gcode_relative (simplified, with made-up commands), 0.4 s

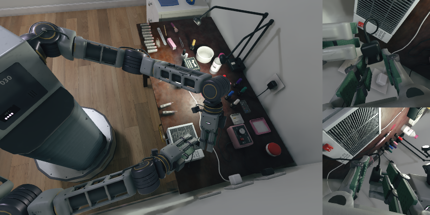R 741 234 913, 33 84 -44, -21 51 83, 40. L 801 275 926, 37 -45 -81, 9 89 -45, 33. Camera 694 18 1549, -19 41 -89, 85 52 7

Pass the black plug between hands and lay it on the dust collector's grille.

T1 G91 G1 X2.1 Y-24.0 Z-14.1 A-17.1 B0.6 C-6.7 S39.8
T2 G91 G1 X-1.2 Y0.8 Z-0.8 A0.7 B0.5 C0.8 S23.3
